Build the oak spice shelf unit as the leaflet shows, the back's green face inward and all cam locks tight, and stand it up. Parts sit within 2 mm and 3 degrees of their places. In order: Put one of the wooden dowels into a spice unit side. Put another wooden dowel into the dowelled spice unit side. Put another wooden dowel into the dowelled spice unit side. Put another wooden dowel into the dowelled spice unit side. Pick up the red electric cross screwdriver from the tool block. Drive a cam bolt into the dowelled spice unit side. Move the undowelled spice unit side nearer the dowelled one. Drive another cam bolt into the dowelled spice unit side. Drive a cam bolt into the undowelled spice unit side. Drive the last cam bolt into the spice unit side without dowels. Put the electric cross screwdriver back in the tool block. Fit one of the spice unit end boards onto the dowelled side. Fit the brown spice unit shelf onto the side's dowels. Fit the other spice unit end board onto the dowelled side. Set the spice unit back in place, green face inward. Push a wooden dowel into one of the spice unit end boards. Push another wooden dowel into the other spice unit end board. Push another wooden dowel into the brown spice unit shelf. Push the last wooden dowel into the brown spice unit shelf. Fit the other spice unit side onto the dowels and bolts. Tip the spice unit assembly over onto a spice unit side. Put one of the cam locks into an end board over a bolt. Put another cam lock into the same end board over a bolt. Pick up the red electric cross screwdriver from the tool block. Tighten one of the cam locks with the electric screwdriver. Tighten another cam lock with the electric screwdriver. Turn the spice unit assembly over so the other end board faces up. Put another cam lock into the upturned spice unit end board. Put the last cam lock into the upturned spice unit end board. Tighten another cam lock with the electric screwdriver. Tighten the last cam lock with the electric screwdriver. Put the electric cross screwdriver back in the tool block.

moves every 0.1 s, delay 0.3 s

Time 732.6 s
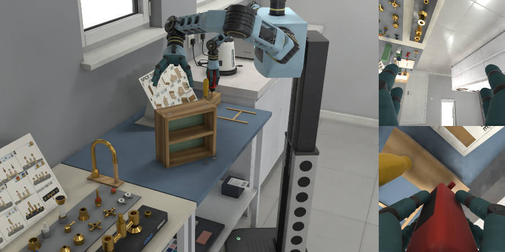C525 R532722869500600500479500598031t519478632i519525631m481525631r481475631e582617839 L485635627496571430600500494112t519566631i519434631m481434631r481565632e541579612

Rm500495500r500505500
Rm500499500r500505500
Rt500507498i500490497m500491497r500508497
Rt500518493i500473490m500475489r500524489
Rt500522490i500466484m500467483r500531483
R501495499t500520491i500468485m500469484
R502488499i500470485r500529485
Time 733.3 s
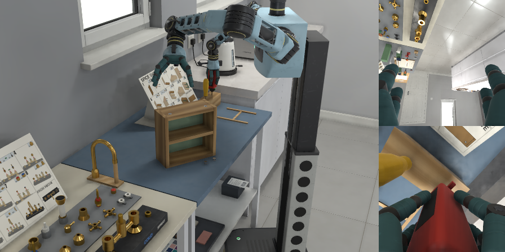C525 R532722869500600500479500598028t519479631i519523631m481520631r481481631e582617839 L485635627496571430600500494112t519566631i519434631m481434631r481565632e541579612

R502480498t499519492
R502473498e515493501
R501464498
R501456498t499522491i500466482m500467481r500532482
R500454499t499524489i500463479m500463477r500535478
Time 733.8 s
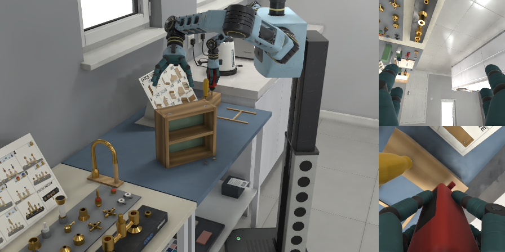C525 R532720870500600500479500598022t519482630i519520630m481517631r481484630e584617839 L485635627496571430600500494112t519566631i519434631m481434631r481565632e541579612

R501460499t499527486i500459475m500460473r500538474
R501472499
R501485499i500460475
Rt499526487m500461473
hold
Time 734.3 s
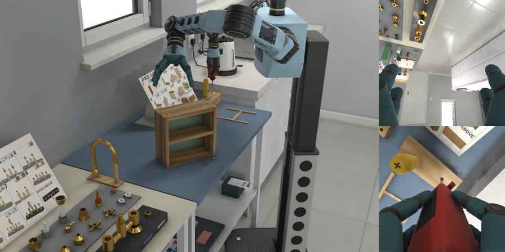C525 R532704869500600501479499598021t519482630i519519630m481517630r481484630e594613838 L486635627496571430600500494112t519566631i519434631m481434631r481565632e541579612

hold
hold
R501489495
R501479492
R500463487500501500500
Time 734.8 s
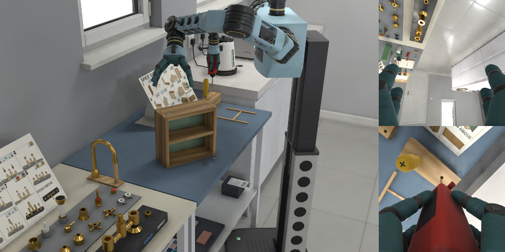C525 R532700870500600500479500598021t519482630i519519630m481517630r481484630e595613838 L485635627496571430600500494112t519566631i519434631m481434631r481565632e541579612

R500450484e518497496
R499438480500502500500e519499496
R499432478500502500500
R499429476
R499428476500502499500
